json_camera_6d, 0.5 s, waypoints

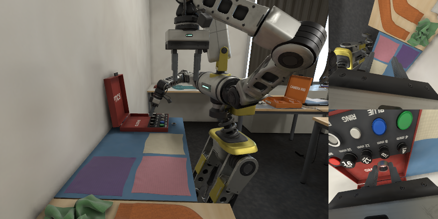R -91 27 1231, -38 89 26, -1 28 -96, 30. L 61 -95 516, 0 96 28, -99 4 -14, 50. Base. Camera 466, 0 -96 -28
{"right": {"position": [-0.091, 0.027, 1.231], "rotation": [0.926, 0.364, 0.099, -0.008, 0.279, -0.960], "gripper": 0.030}, "left": {"position": [0.061, -0.095, 0.516], "rotation": [0.142, 0.280, -0.950, -0.990, 0.042, -0.135], "gripper": 0.050}, "base": [0.000, 0.000, 0.000]}

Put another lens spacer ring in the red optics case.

{"right": {"position": [-0.024, -0.007, 1.355], "rotation": [0.927, 0.369, 0.069, -0.039, 0.279, -0.959], "gripper": 0.025}, "left": {"position": [0.061, -0.094, 0.516], "rotation": [0.142, 0.279, -0.950, -0.990, 0.041, -0.135], "gripper": 0.050}, "base": [0.000, 0.000, 0.000]}
